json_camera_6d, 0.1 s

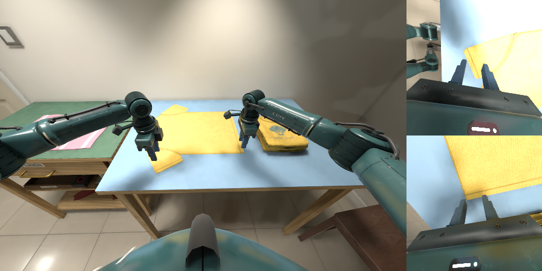R 178 30 641, 0 75 66, -1 -66 75, 36. L -184 68 541, 0 75 66, -2 -66 75, 36. Base. Head 0 41. Camera 625, 0 -75 -66
{"right": {"position": [0.178, 0.030, 0.641], "rotation": [-1.000, 0.004, -0.010, -0.010, -0.659, 0.752], "gripper": 0.036}, "left": {"position": [-0.184, 0.068, 0.541], "rotation": [-1.000, 0.016, -0.011, -0.019, -0.664, 0.747], "gripper": 0.036}, "base": [0.000, 0.000, 0.000], "head": [-0.002, 0.721]}

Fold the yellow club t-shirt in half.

{"right": {"position": [0.177, 0.032, 0.645], "rotation": [-1.000, 0.004, -0.010, -0.010, -0.659, 0.752], "gripper": 0.036}, "left": {"position": [-0.183, 0.074, 0.545], "rotation": [-1.000, 0.018, -0.011, -0.020, -0.664, 0.748], "gripper": 0.036}, "base": [0.000, 0.000, 0.000], "head": [-0.002, 0.721]}
